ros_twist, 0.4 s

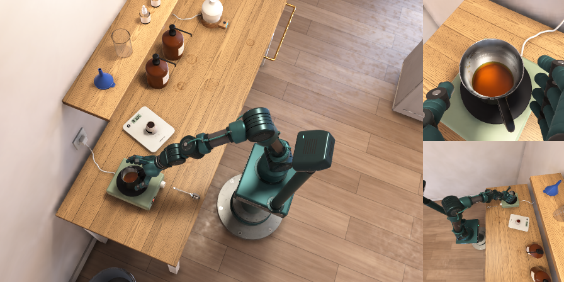R 591 369 162, 61 38 -70, 53 -85 0, 102, tips 0 -61 145, 35 59 147, 12 59 147, -12 59 146, -35 59 147. Camera 194 789 1797, 8 -39 -92, -93 -37 7

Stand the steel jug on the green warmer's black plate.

twist: {linear: {x: -0.093, y: -0.060, z: 0.130}, angular: {x: 0.00, y: 0.00, z: 0.00}}
gripper: {position: 0.104}
thumb: {thumb_x: 0.000, thumb_y: 0.000, thumb_z: 0.000}
index: {index_x: 0.000, index_y: 0.000, index_z: 0.000}
middle: {middle_x: 0.000, middle_y: 0.000, middle_z: 0.000}
ring: {ring_x: 0.000, ring_y: 0.000, ring_z: 0.000}
little: {little_x: 0.000, little_y: 0.000, little_z: 0.000}
